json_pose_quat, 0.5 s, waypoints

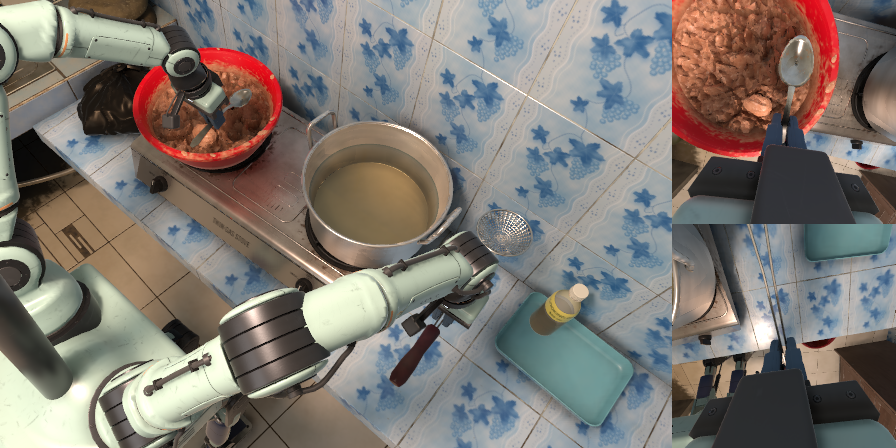R 359 -409 321, 10 -6 -99, 2 -100 6, 10. L 404 198 300, 22 2 -97, 9 -100 0, 10. Camera -25 -433 1169, 41 28 -87, 64 -76 5
{"right": {"position": [0.359, -0.409, 0.321], "rotation": [0.030, 0.998, 0.013, 0.048], "gripper": 0.010}, "left": {"position": [0.404, 0.198, 0.300], "rotation": [0.004, -0.993, -0.042, -0.112], "gripper": 0.010}}

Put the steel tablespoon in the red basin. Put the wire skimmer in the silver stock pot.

{"right": {"position": [0.370, -0.358, 0.411], "rotation": [0.069, 0.989, 0.128, -0.015], "gripper": 0.000}, "left": {"position": [0.435, 0.312, 0.253], "rotation": [0.004, -0.994, -0.054, -0.091], "gripper": 0.000}}
